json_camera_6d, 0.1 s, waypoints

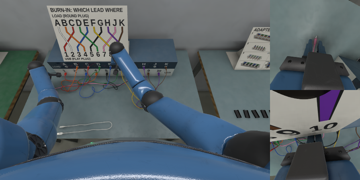R -92 -147 846, 0 25 97, 100 0 0, 9. L -598 -15 887, -22 49 84, -17 -87 47, 21. Base. Head 0 62. Camera 803, 0 -47 -88
{"right": {"position": [-0.092, -0.147, 0.846], "rotation": [-0.004, -0.968, 0.252, 1.000, -0.003, 0.002], "gripper": 0.009}, "left": {"position": [-0.598, -0.015, 0.887], "rotation": [-0.961, 0.039, -0.273, -0.167, -0.868, 0.467], "gripper": 0.021}, "base": [0.000, 0.000, 0.000], "head": [0.001, 1.082]}

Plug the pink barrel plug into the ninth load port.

{"right": {"position": [-0.092, -0.145, 0.845], "rotation": [-0.005, -0.966, 0.258, 1.000, -0.005, 0.001], "gripper": 0.000}, "left": {"position": [-0.597, -0.010, 0.898], "rotation": [-0.960, 0.048, -0.276, -0.176, -0.871, 0.459], "gripper": 0.021}, "base": [0.000, 0.000, 0.000], "head": [-0.017, 1.081]}
